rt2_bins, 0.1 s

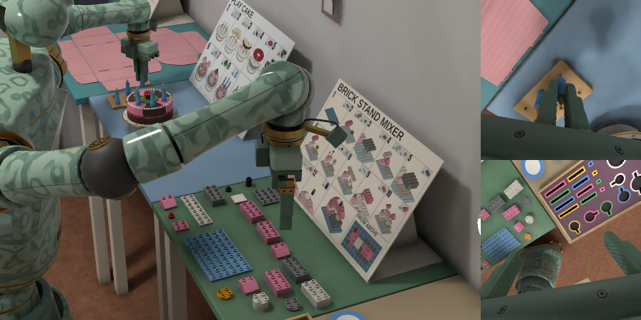R 603 -355 339, 0 0 -100, 0 -100 0, 110. L 311 740 61, 1 -1 -100, 76 -65 1, 10. Base. Camera 461 -1454 1081, 6 86 -51, 100 -6 1

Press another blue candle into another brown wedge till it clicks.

0 128 128 128 128 128 128 0 131 119 144 128 128 128 254 128 128 128
